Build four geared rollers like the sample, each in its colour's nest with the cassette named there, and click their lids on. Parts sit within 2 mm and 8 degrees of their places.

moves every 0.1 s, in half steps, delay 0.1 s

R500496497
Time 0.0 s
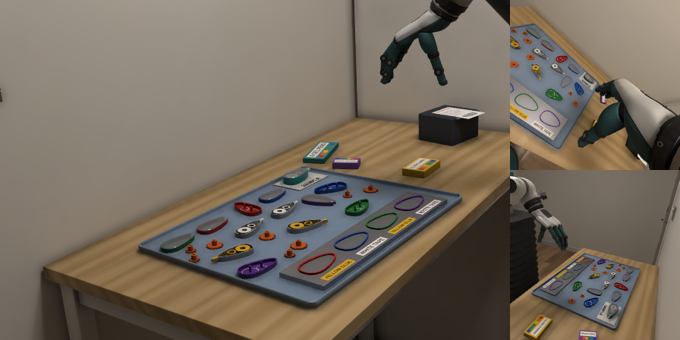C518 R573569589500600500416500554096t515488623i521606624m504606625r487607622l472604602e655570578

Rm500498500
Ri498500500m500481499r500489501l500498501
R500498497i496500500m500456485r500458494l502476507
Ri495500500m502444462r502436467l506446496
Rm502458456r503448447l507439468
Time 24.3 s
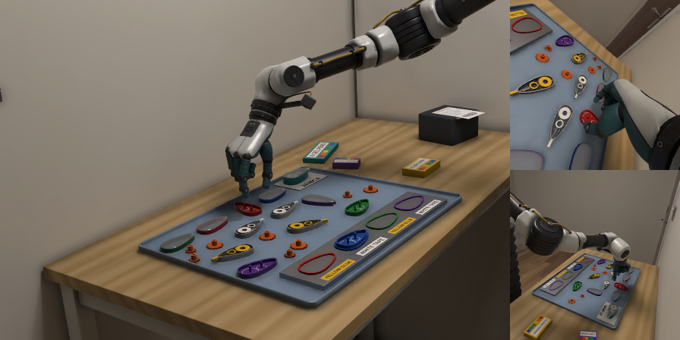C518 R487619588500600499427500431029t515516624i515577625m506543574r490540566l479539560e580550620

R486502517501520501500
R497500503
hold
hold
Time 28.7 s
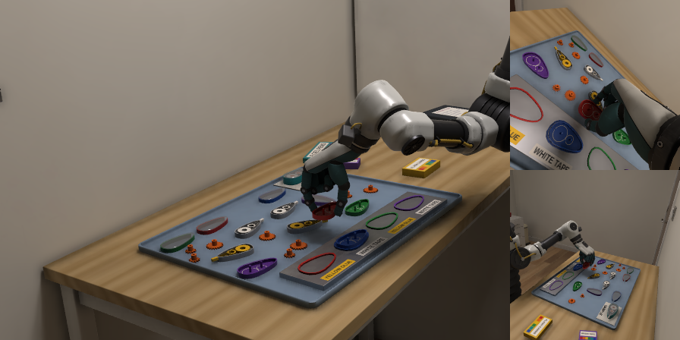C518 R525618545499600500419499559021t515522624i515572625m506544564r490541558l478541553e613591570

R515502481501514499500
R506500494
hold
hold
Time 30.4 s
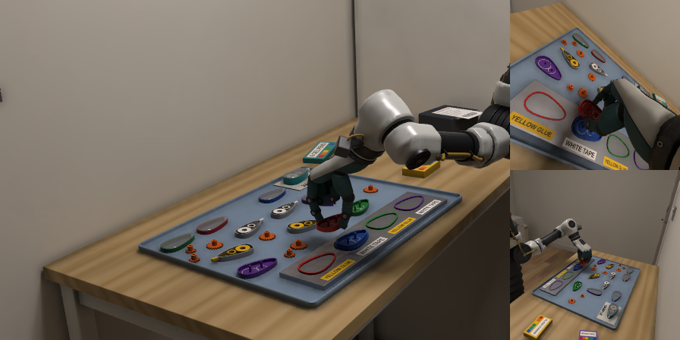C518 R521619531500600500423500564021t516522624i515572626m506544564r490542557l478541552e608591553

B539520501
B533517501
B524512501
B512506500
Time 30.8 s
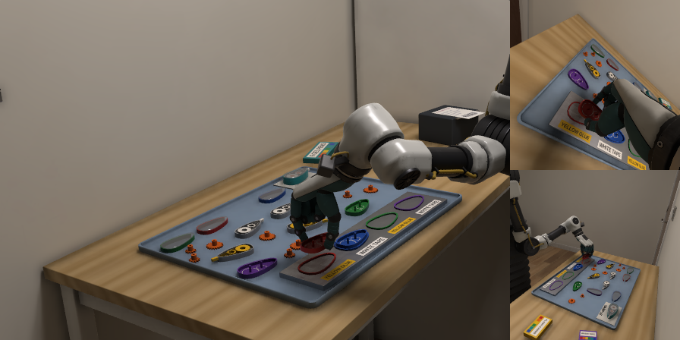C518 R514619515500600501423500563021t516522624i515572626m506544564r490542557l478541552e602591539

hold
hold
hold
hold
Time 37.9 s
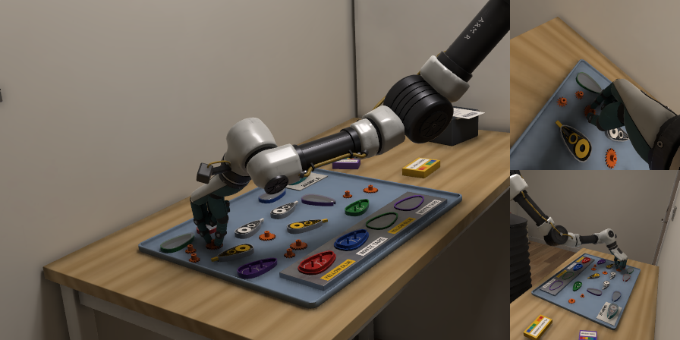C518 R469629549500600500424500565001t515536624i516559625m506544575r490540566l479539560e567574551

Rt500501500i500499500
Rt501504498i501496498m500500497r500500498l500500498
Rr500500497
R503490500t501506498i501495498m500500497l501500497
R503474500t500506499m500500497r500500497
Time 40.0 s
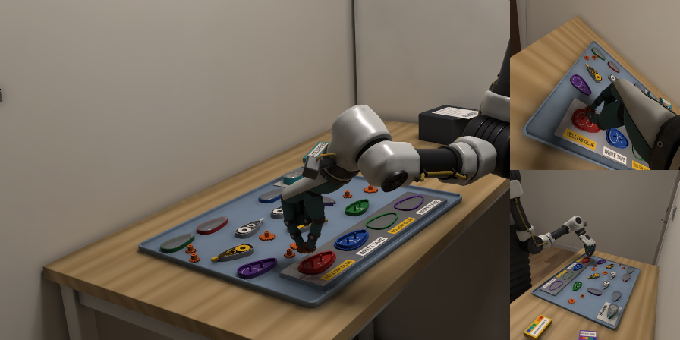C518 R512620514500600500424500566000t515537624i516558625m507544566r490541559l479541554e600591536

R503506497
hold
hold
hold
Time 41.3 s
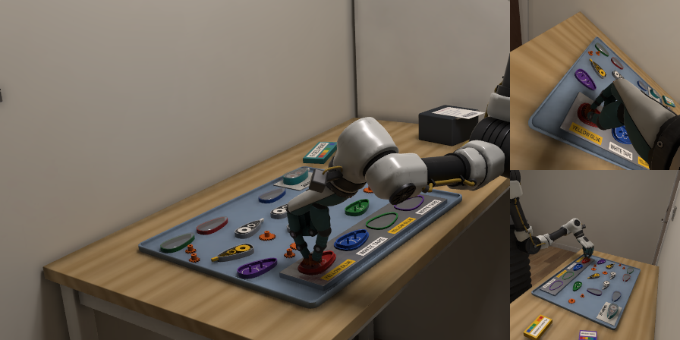C518 R512624513500600500424500565000t515537624i516558625m507544566r490541559l479541554e601591536

R501502499
hold
hold
Rt501504499i501496499
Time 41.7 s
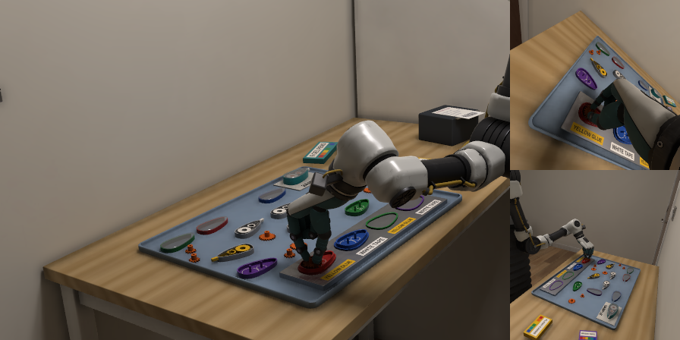C518 R512625513500600500424500565000t515537624i516558625m507544566r490541559l479541554e601591536

Rt500501500i500499500
Rt500499500i500501500
Rt500497500i500503500
Rt500495500i499505500
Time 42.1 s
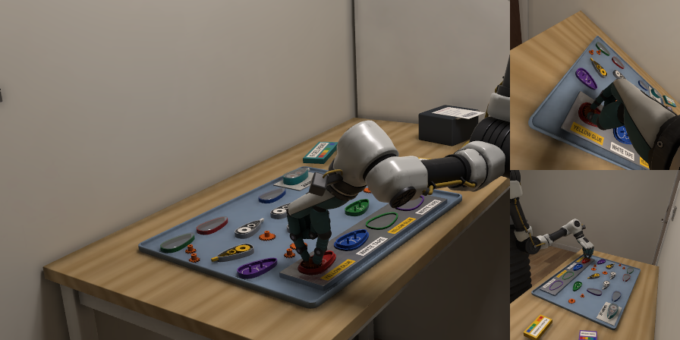C518 R512625513500600500424500565001t515536624i516559625m507544566r490541559l479541554e601591536

Rt500492500i499507500m500500502r500500502l500499502
Rt500494500i499504500m500501504l500498503
Ri500502500
R503494500m499501503r500500502l501499503
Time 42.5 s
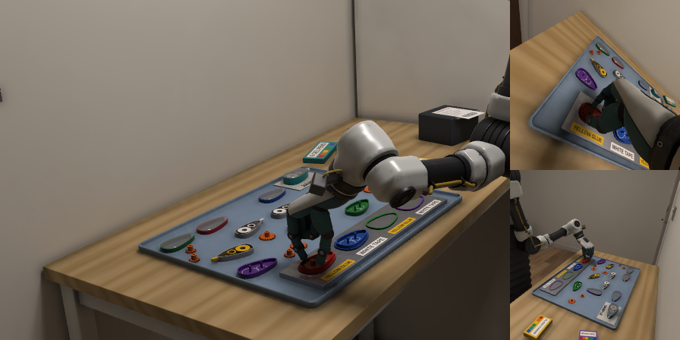C518 R512625513500600500424500565011t515529624i515565625m507545570r490541561l478539556e601591536

R503482500l500500502
R500468500m500500502r500500502
R487466504500496500500m500500502r500500502l500500502
R469472512500494500500t500501500m500499503r500499503
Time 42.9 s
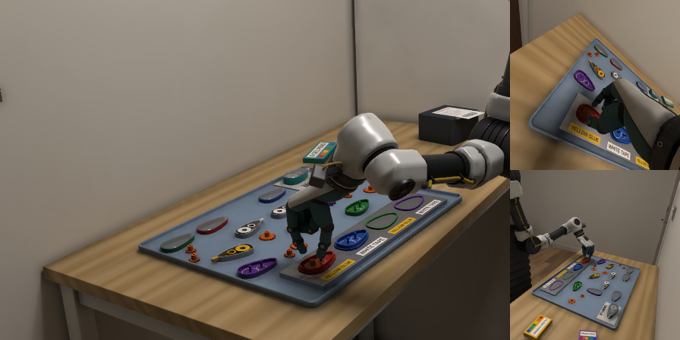C518 R511620514500600500424500565011t515528624i515565625m506545572r490541564l478539558e599591536

R446482520500490500500t500505499i500495499m500499501r500499501l501500500
R428488527500486500500t500503500i500497500m500499502r500500501l500500501
R417492533500484500500t500504499i500496499m500499500l500501500
R413492535500482500500t500498500i500501500m500500501l500500501
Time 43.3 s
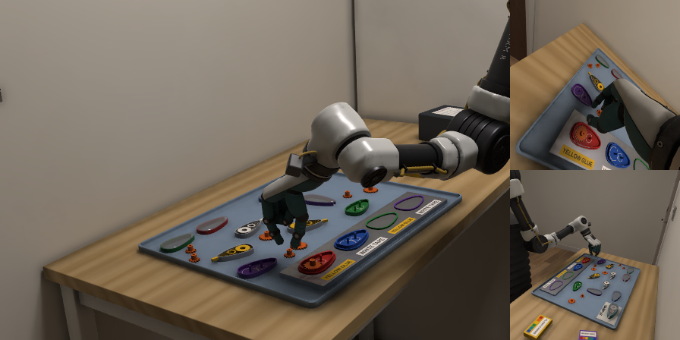C518 R498618519501600500418500558006t515532624i516562625m506543574r490540565l479539560e588587542

R410494535499482501500t500499500i500501500
R411496536500482503500t500499501
R411496536500482503500
R413498535501482501500
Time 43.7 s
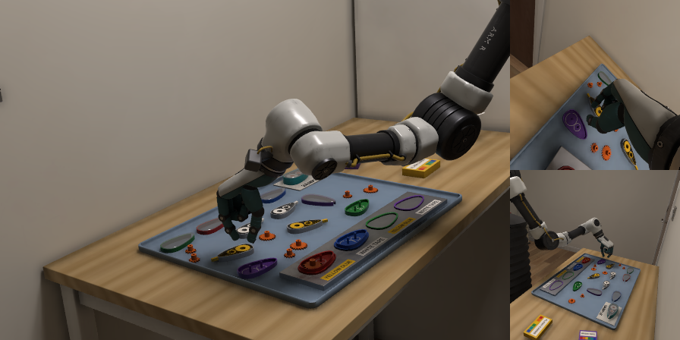C518 R479618527500600500412500547007t515531624i516562625m506544574r490541566l479539560e575580548

R414500533500484500500
R421500532499486501500
R439502525500488503500
R459504516500490503500
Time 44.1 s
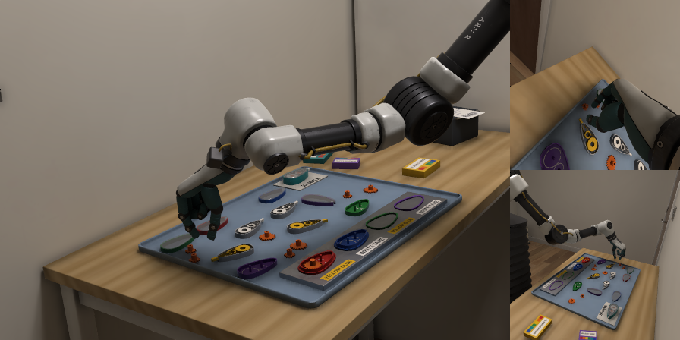C518 R463619533501600500407501538007t515531625i516562625m506544574r490541566l479539560e564573546

R480502509
hold
hold
hold
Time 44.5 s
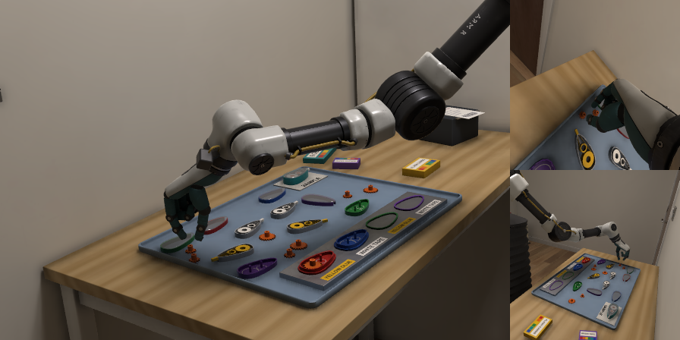C518 R460620535500600500406500535007t515531625i516562625m506544574r490541566l479539560e562571546

R503496497
R503498497
R503510497
R503526497
R503534500
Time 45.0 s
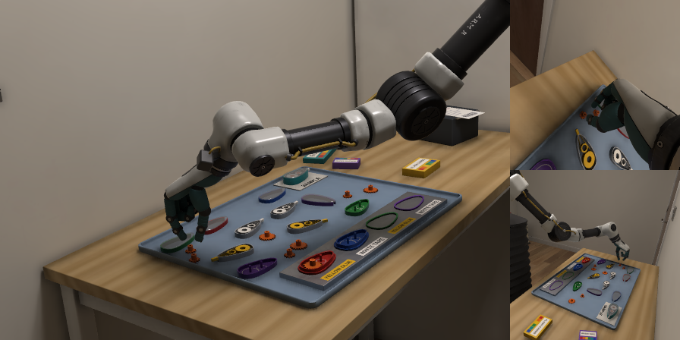C518 R460621534500600500406500535007t515531625i516562625m506544574r490541566l479539560e562571544

R503532500
R503524500
R504516499t500506500i500497501
R503506500
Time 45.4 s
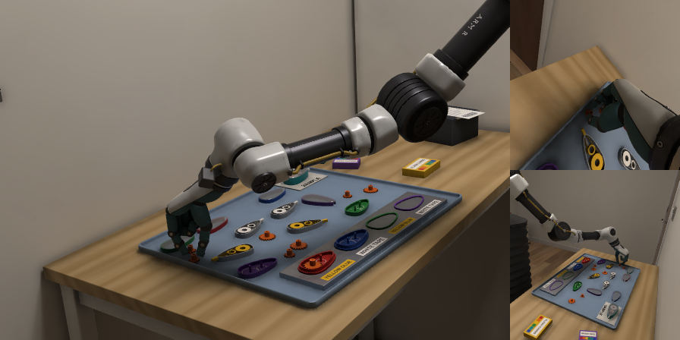C518 R460628534500600500406500535007t515531625i516562625m506544574r490541566l479539560e562571542

Rt500506500i500495500
Rt500503499i500496499
Rt500506498i501492498m500500498r500500498l500501498
R503496500i501494498m500500497r500500497l501500497
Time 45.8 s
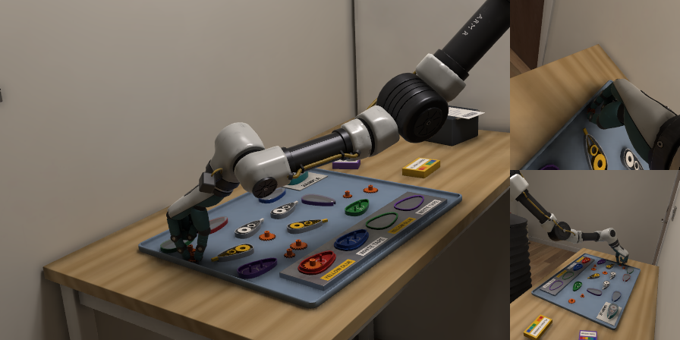C518 R460629534500600500406500535000t515537625i516559626m506544574r490541566l479539560e562571542

Rm500500497
Rm500500497r499500497l500500497
Rt501504499i501497499m500500497
Rm500500497
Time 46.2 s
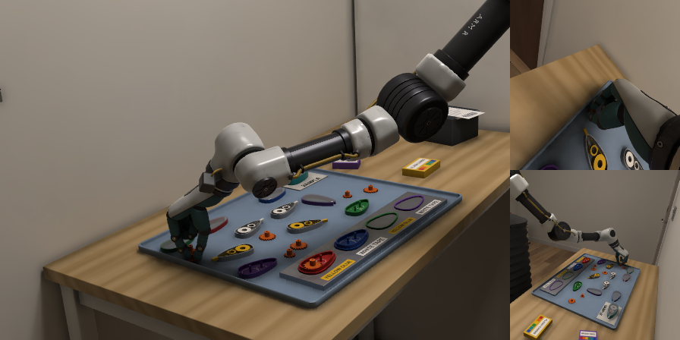C518 R460629534500600500406500535000t515538624i516557625m506544571r490540562l479539556e562571542

R504494501i500497499r500501499l500501499
hold
hold
hold
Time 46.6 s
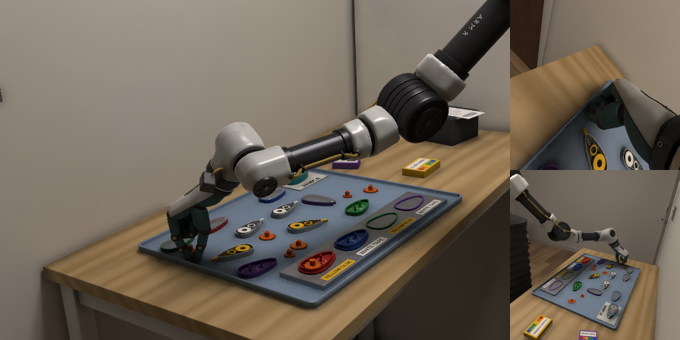C518 R460629534500600500406500535000t515538624i516557625m506544568r490541561l478540555e562572542

Rt500503499i500498499
Rt500501500i500499500
Rt500499500i500501500
Rt500496500i500503500
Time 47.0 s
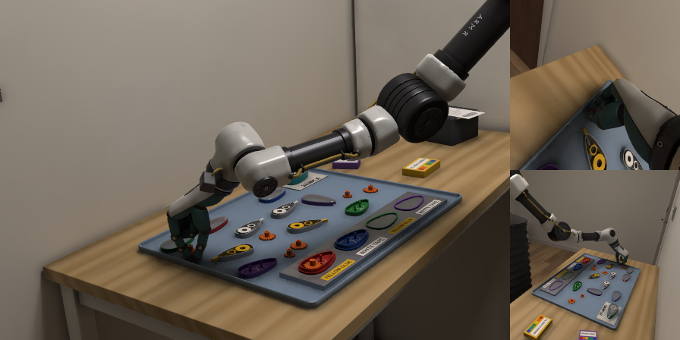C518 R460629534500600500406500535000t515537624i516558625m506544568r490541561l478540555e562572542

Rt500496500i499504500
hold
Rt500497500m500500502r500500502l500500502
Ri500501500m500499503r500499503l501499503
Rm500499504r500498503
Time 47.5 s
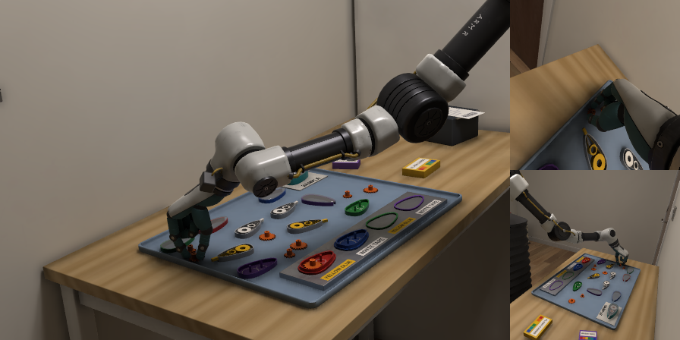C518 R460629534500600500406500535005t515533624i515562625m506544569r490541562l478540556e562572542

R504496501r500499503l501499503
R506496506t500505500i500495500m500501503r500500503
hold
Ri500495500
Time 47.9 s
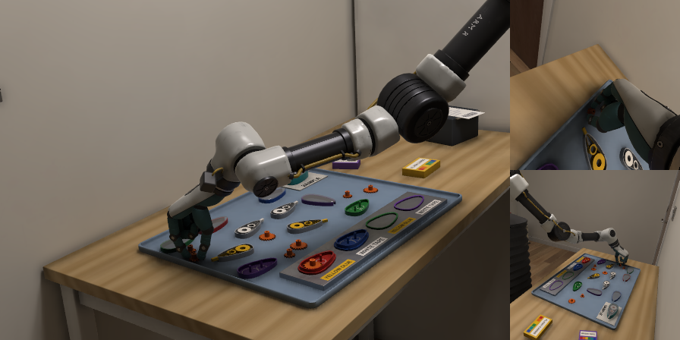C518 R460629535500600500406500535003t515534624i516560626m507543573r490540566l479539559e563572543

Ri500497499
Rt501505498i501494498m500500498r500500498l500500498
Rm500500497r500500497
Rt501507498m500500497l501500497
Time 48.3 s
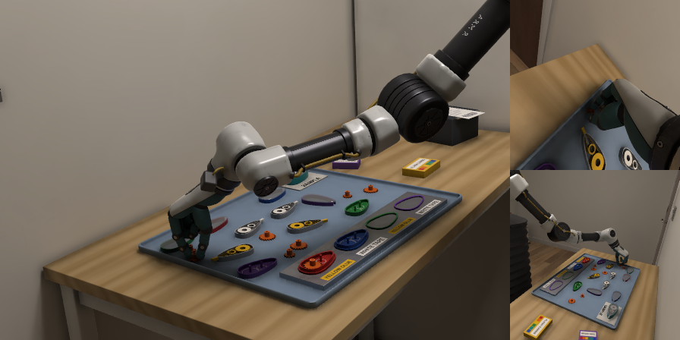C518 R460629535500600500406500535000t515536624i516557625m507544573r490540565l479539559e563572543

Rt501506499i501495499m500500497r500500497
Rm500500497r500500497l501500497
Rm500500497
hold
